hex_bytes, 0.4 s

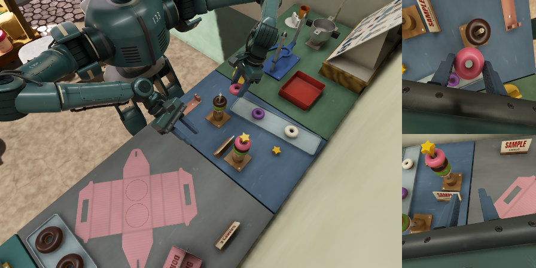R -33 628 359, 68 64 -36, -47 0 -88, 34. L 130 626 556, -26 96 -10, -30 1 95, 49. Base. Camera 1627, 0 86 50, 100 0 0

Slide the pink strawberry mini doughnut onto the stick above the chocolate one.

800800800800800800B118DE86D7CF8008008008E9800800800
